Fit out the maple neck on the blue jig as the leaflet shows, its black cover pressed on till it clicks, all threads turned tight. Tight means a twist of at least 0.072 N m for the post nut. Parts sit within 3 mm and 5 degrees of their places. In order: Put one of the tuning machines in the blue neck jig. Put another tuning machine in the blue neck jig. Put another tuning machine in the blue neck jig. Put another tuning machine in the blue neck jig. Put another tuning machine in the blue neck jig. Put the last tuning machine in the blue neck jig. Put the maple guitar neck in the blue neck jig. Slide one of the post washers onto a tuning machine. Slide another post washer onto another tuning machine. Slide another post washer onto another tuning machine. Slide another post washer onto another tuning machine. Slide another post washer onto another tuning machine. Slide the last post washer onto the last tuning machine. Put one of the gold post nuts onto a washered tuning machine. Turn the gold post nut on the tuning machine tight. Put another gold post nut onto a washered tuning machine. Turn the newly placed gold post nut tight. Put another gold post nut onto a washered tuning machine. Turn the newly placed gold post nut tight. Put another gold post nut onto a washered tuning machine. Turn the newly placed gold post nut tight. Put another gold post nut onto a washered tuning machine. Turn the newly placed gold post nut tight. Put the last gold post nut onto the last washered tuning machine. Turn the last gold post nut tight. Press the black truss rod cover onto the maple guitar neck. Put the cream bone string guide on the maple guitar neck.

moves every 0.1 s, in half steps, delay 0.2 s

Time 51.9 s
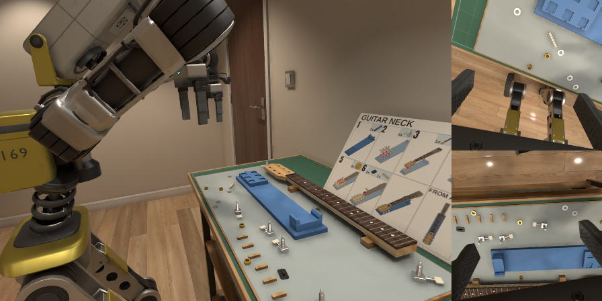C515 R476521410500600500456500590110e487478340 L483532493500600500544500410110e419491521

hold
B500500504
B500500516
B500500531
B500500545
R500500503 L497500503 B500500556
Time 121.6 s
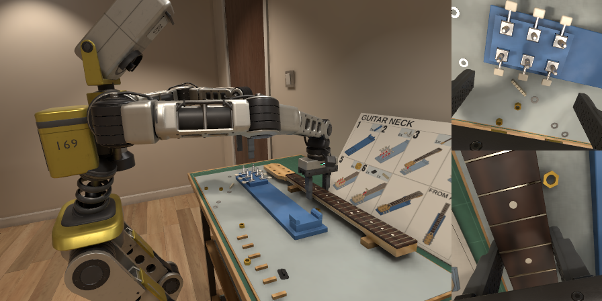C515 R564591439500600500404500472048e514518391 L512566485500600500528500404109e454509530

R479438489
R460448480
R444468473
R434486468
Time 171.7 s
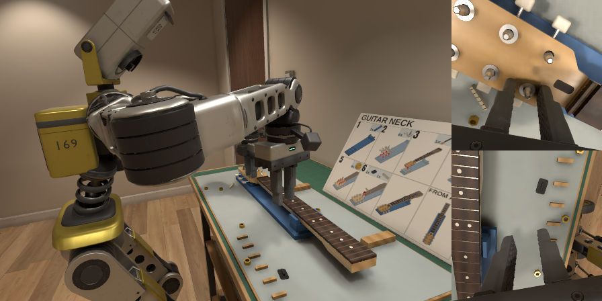C515 R522561374500600500418500443025e477512318 L515584475500600500551501414025e460519521

R495522447 L490450518
R494530432500502500500 L478446537500498500500
R493534419500504500500e440534477 L464460561500492500500
R493538411500506500500e437542480 L454476579500488500500
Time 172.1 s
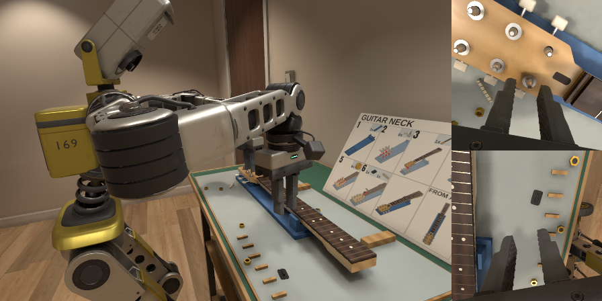C515 R522564367500600500418500443025e472515315 L515577477500600500551501414025e459515523

R493540411499506499500e437534482 L448482587500484500500
R491542412499504499500e445522488 L446484586500482500500
R492544425500504500500e458518493 L448486585499482501500
R495546442 L449486586500480503500
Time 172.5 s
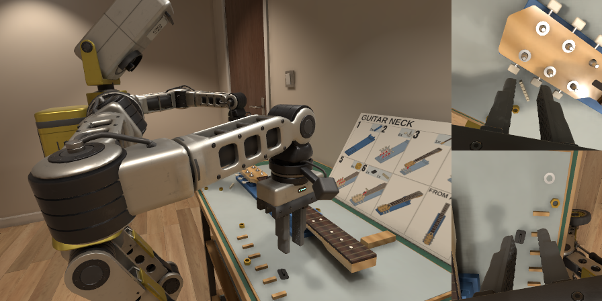C515 R520572348500600500415500447025e458523311 L505571493500600500559500419025e448511537

R496540460 L449486589501478501500
R498530474499502499500 L448486587500478500500
R500516489 L448486587500478500500e424488533
L449486586500478500500e424490527
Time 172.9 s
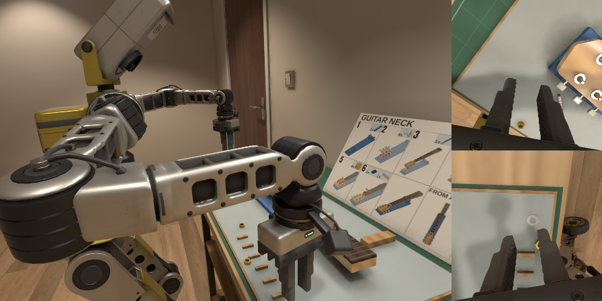C515 R518582334500600501415501448025e450525310 L494567513500600500570500429025e432510549

L449486586500480500500
L448486585501482501500
L452486581501484501500
R500500500 L457488574500488500500
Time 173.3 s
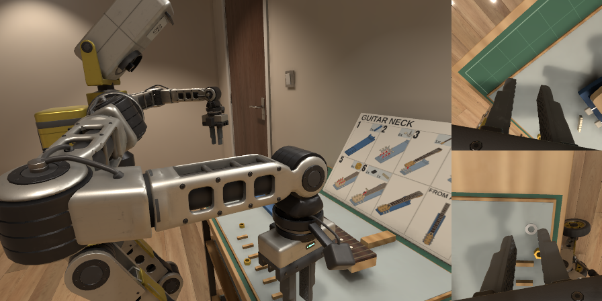C515 R518584333501600500414501449025e450526310 L483564533501600500581499442025e414509556

L464490558500492500500
L473492542501494501500
L488496522
L497500508
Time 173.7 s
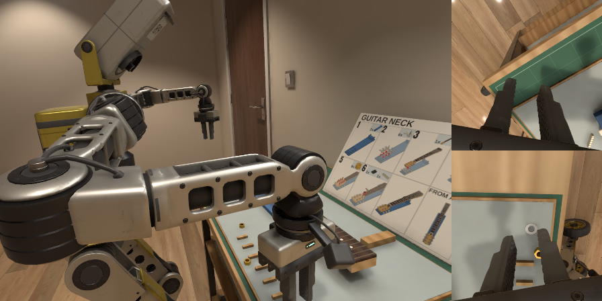C515 R518584333501600500414501449025e450526310 L473561549501600500586499450025e401510559

hold
hold
R494516503
R490534507499498501500
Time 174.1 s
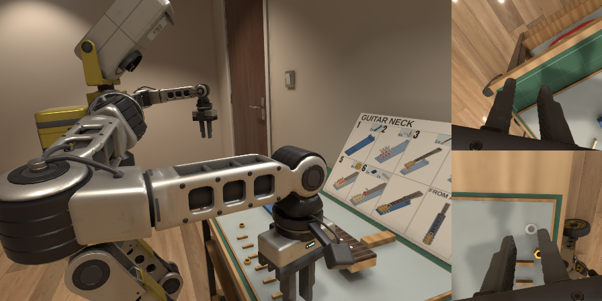C515 R518584333501600500414501449025e450526310 L472561552500600500587500451025e400510559

R490544507
R493548507
R496540504e504504502
R499526501
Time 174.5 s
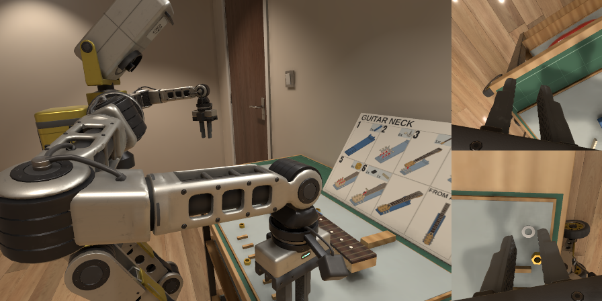C515 R517591334500600500415500448025e450525310 L472561552500600501587500451025e400510559

R500512500
R499504499
hold
hold
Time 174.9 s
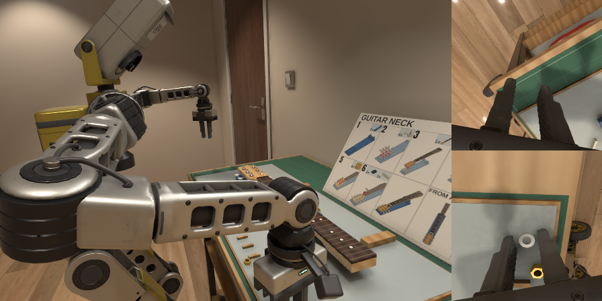C515 R516597335500600500415500448025e450525310 L472561552500600500587500451025e400510559

R499502499499500501475
hold
hold
hold
R500492500
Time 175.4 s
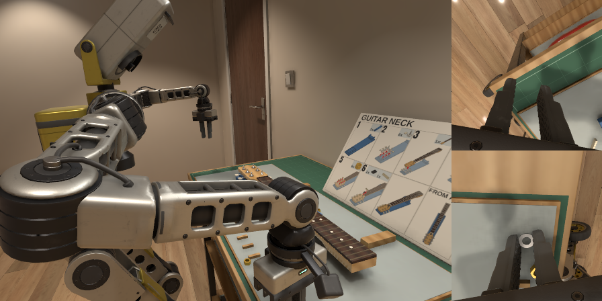C515 R516597334500600499415500448015e451525310 L472561552500600500587500451025e400510559

R500474500
R501448501
R500428506
R502426526e507502502
R504438560e530498505
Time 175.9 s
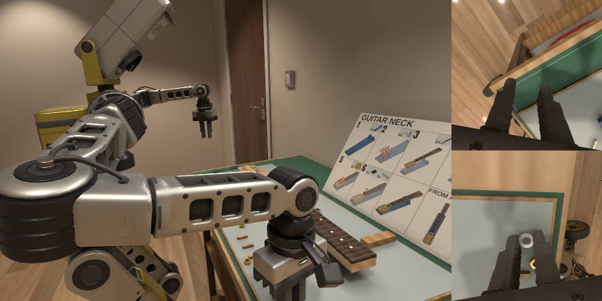C515 R516591335500600499415500448015e450525310 L472561552500600501587500451025e400510559

R506456585
R505480599
R507494606503498500500
R505498608
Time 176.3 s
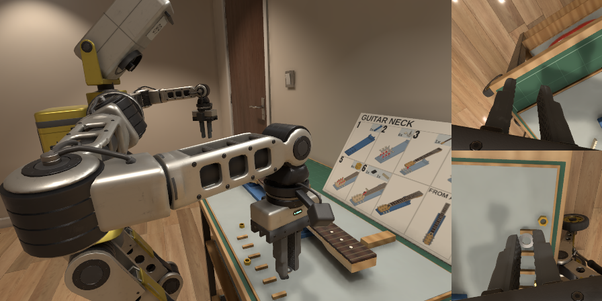C515 R517577346500600499415499448015e455524310 L472561552500600501587500451025e400510559

R505498608
R505498608500498500500
R505498608
R507496606501498499500e584458566
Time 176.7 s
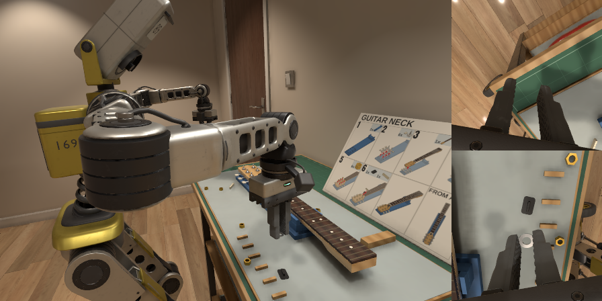C515 R519576370500600499415499447015e472516316 L472561552500600501587500451025e400510559

R507496606503498500500
R507496606503498500500
R505498608
R505496608501498499500
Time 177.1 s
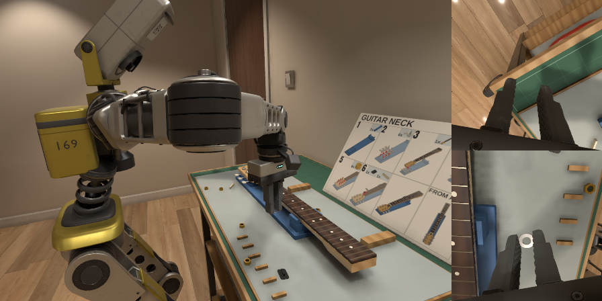C515 R520575394499600499416499446015e491507330 L472561552500600501587500451025e400510559

R505496608501496499500
R507496606e543482602
R507496606
R505496605500498500500
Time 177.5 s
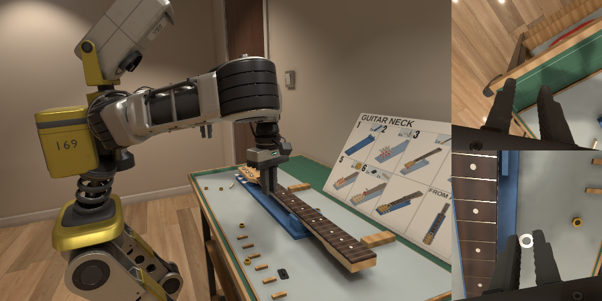C515 R522574418500600499417499444015e506502350 L472561552500600501587500451025e400510559

R504498606
R504498606503498500500
R505496605
R505496605501498499500
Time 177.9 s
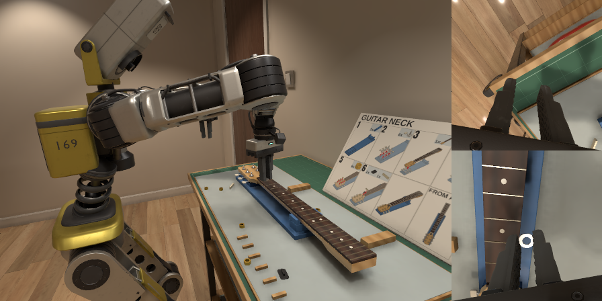C515 R523574441499600499417499444015e513500373 L472561552500600501587500451025e400510559

R505498602
R504498592
R505496572
R505498555501498499500
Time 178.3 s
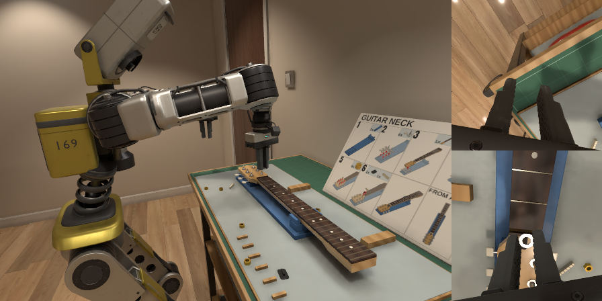C515 R525573465499600500418499443015e512503396 L472561552500600501587500451025e400510559

R503500535
R501500516
hold
hold
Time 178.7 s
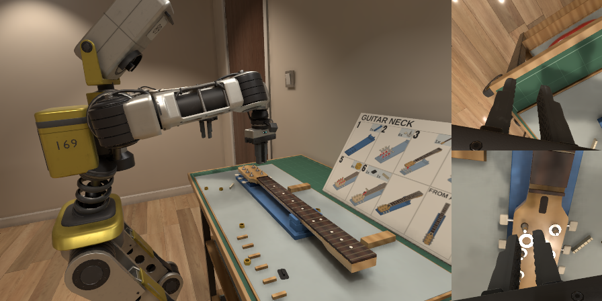C515 R526573478500600500419500442015e509505409 L472561552500600501587500451025e400510559

hold
hold
R501498499
R503498497
hold
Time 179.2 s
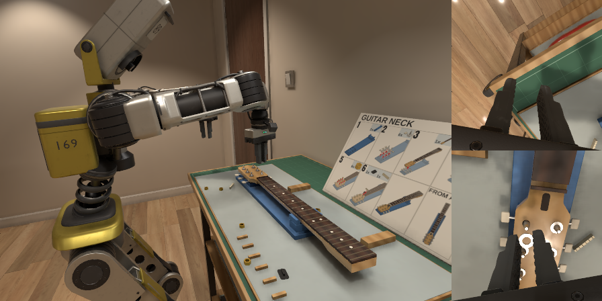C515 R526573478500600500419500442015e509505409 L472561552500600501587500451025e400510559

hold
hold
R499514501
R497526503
R497534503
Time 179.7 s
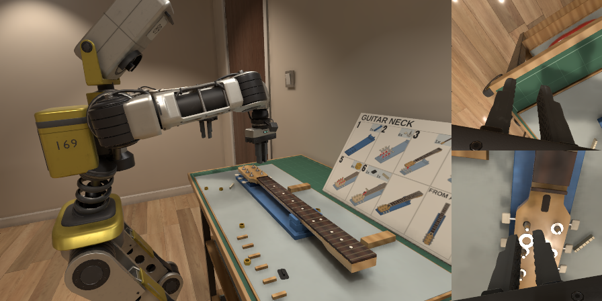C515 R526572478500600500419500442015e509505409 L472561552500600501587500451025e400510559

R500534503
R500532503
R500530500
R500522500
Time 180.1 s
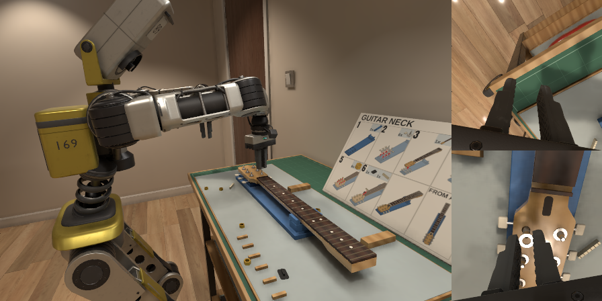C515 R526579479500600500419500442015e509509410 L472561552500600501587500451025e400510559

R500514500
hold
R500502500
hold
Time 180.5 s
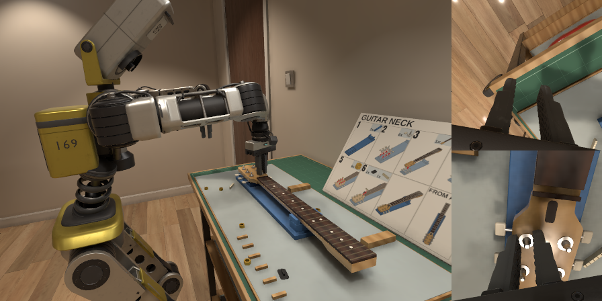C515 R526584479500600500419500442015e509512411 L472561552500600501587500451025e400510559

hold
R500502500499500501510
hold
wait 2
R500492500
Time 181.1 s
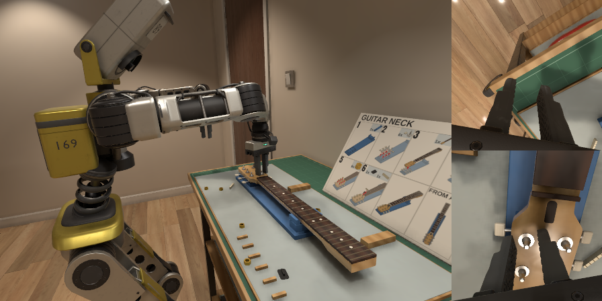C515 R526584479500600500419500442025e509512411 L472561552500600501587500451025e400510559

R500474500
R499464482500498500500
R494468450500492500500
R494478423500482500500e521466420
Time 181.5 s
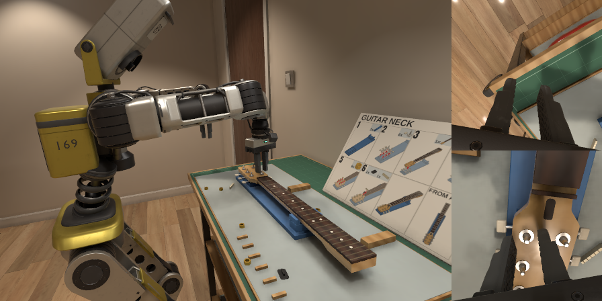C515 R526581478500600500419499441025e509510411 L472561552500600500587500451025e400510559

R494490406500472500500
R492496398500462500500
R492500395499456501500
R491500396499452501500
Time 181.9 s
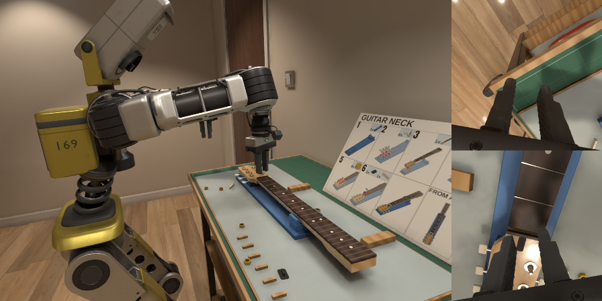C515 R524577460500600500430500429025e513504395 L472561552500600500587500451025e400510559

R491500396499448501500
R491500396499444501500
R492500395499442501500
R493500397499440501500
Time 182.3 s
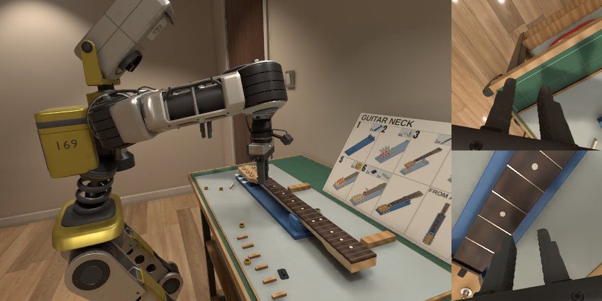C515 R521576437500600500462500408025e513502371 L472561552500600500587500451025e400510559

R492500398499438501500e462502404
R491500396500436500500
R491500396500436500500
R491500396499436501500
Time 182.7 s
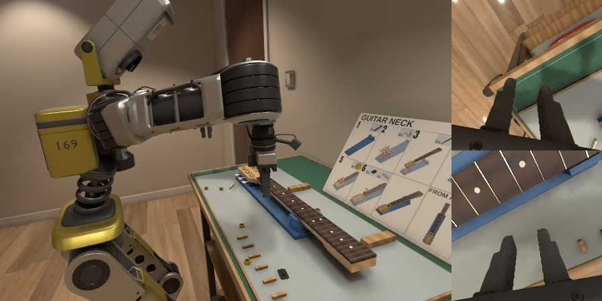C515 R519576414500600500508500400025e505504349 L472561552500600500587500451025e400510559

R492498398499438501500
R492500398499438501500
R491500396499440501500
R491500396499442501500
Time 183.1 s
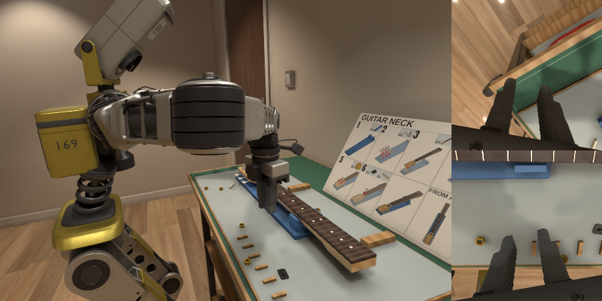C515 R516576391500600500553500415025e490509328 L472561552500600500587500451025e400510559

R492500398499446501500
R492500398499450501500
R491502396499452501500e410540469
R490510405500458500500
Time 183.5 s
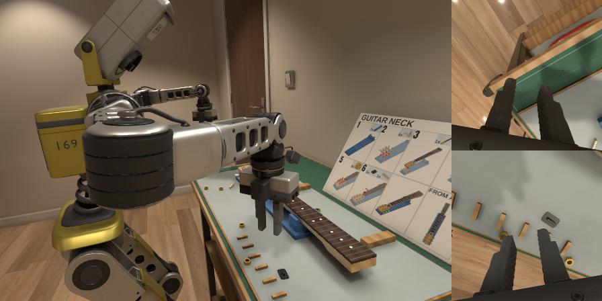C515 R514576369500600500584500445025e470517315 L472561552500600500587500451025e400510559

R493524422500468500500
R495530442499476501500
R497530465499484501500
R499524482499492501500
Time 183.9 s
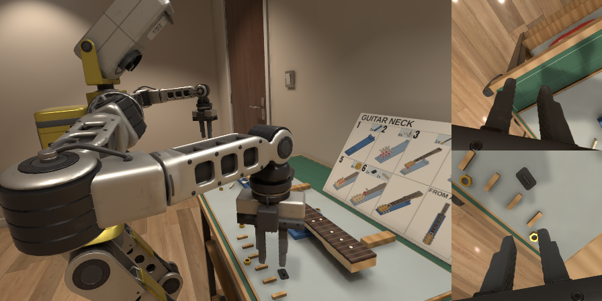C515 R512580349500600500596500471025e452524310 L472561552500600500587500451025e400510559

R502512493499496499500
hold
hold
hold
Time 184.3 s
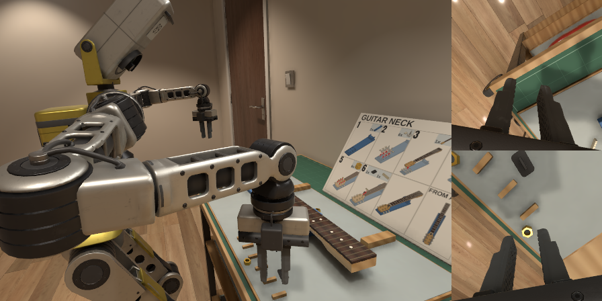C515 R512584346500600499597500477025e450524310 L472561552500600500587500451025e400510559

hold
hold
R499498501
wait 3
R497516494501504501500
R495532489501508501500
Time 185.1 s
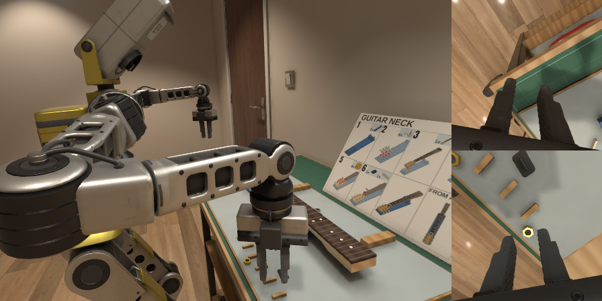C515 R511584346500600499597500477025e449524309 L472561552500600501587500451025e400510559

R495544486500508500500e490504498
R496548487501506499500e496508501
R499540493e497504500
R499526499
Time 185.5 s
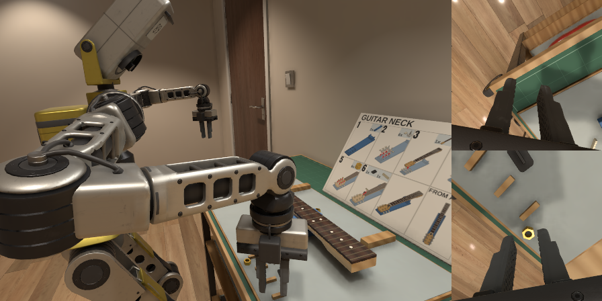C515 R510590344499600500596501473025e448524309 L472561552500600501587500451025e400510559

R500512500
hold
hold
R500500500500500500475
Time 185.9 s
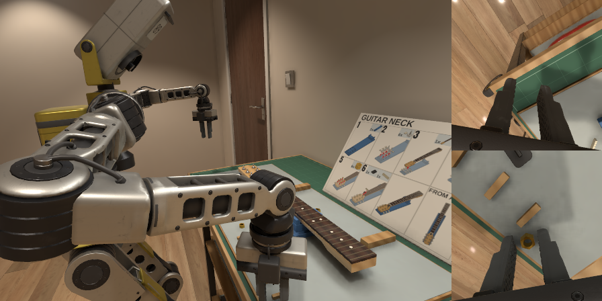C515 R510596343500600501596500471025e448524309 L472561552500600501587500451025e400510559

hold
hold
hold
R500496500
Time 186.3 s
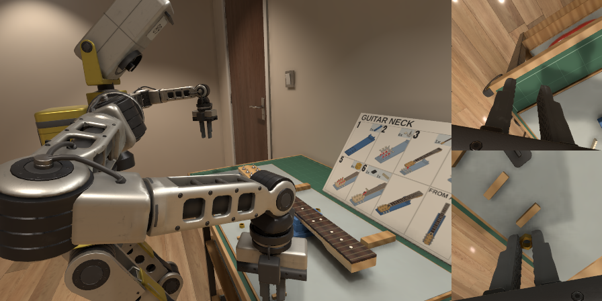C515 R510596343500600500596500471013e448524309 L472561552500600501587500451025e400510559

R500480500
R501458501
R500436506
R501422516500498500500e501506501
R506432547499488501500
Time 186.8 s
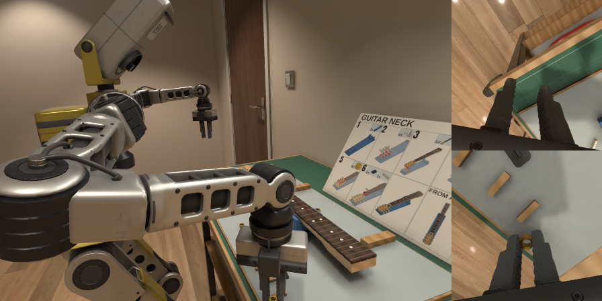C515 R510591343500600501596500471013e448524309 L472561552500600501587500451025e400510559

R507454581499476501500
R510476601500462500500
R511492608501452501500
R512498609501444501500
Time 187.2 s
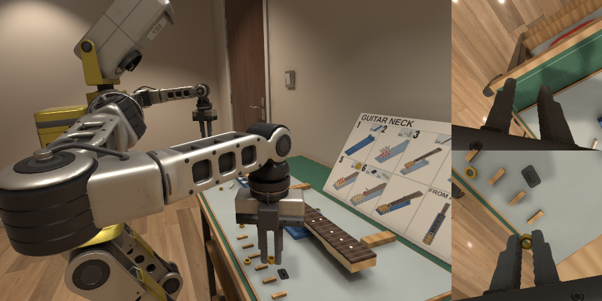C515 R511577353500600500598500481013e454523310 L472561552500600501587500451025e400510559

R509498609503438500500
R509498609501432499500
R512498609500428500500e596458567
R512498609501426501500e591460579
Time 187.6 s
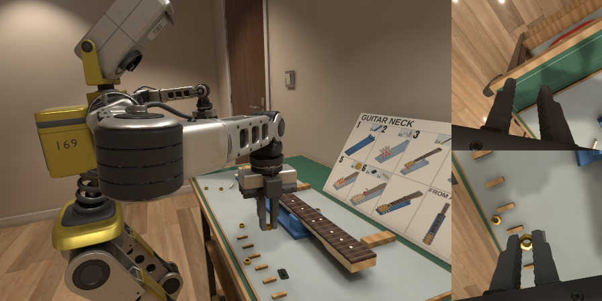C515 R514576377499600500597501523013e475514317 L472561552500600501587500451025e400510559

R512496609503424500500e579466585
R509496609503420500500e571470593
R509496609501420501500
R512498609500420500500
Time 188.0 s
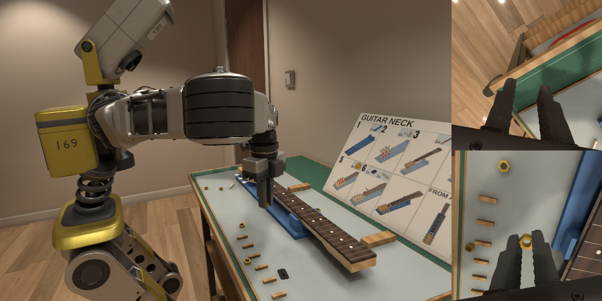C515 R517575401500600499569501572013e496506334 L472561552500600501587500451025e400510559

R511498608501420499500
R509496609503422500500
R509496609501426501500
R511498608500428500500
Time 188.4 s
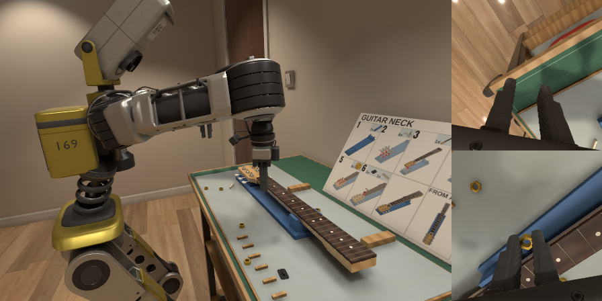C515 R520575426500600499514501599013e509503357 L472561552500600501587500451025e400510559

R509498606501430499500
R511498608503436500500e501504603
R512498607503442500500
R510498598501452499500
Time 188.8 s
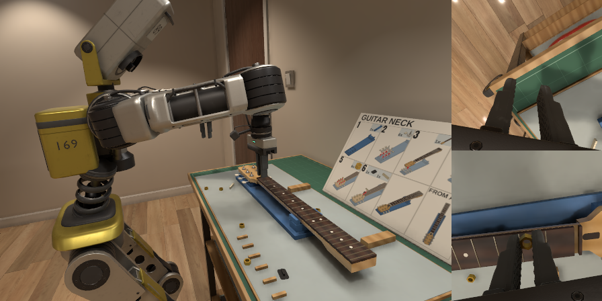C515 R522574450500600499459501591013e514504380 L472561552500600501587500451025e400510559

R509498585501462499500
R508496567501474499500
R506498547500482500500
R503500524
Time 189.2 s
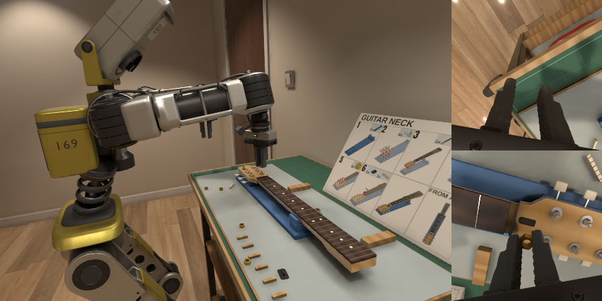C515 R525574472500600500428500569013e511506402 L472561552500600501587500451025e400510559

hold
hold
hold
hold
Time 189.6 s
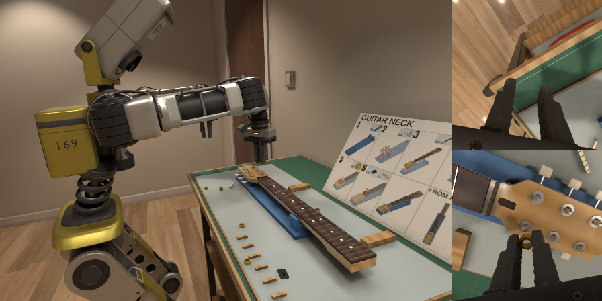C515 R525573479499600500422500563013e509508409 L472561552500600501587500451025e400510559

hold
R503514500501500499500
R506528500
R503536500
R501536501
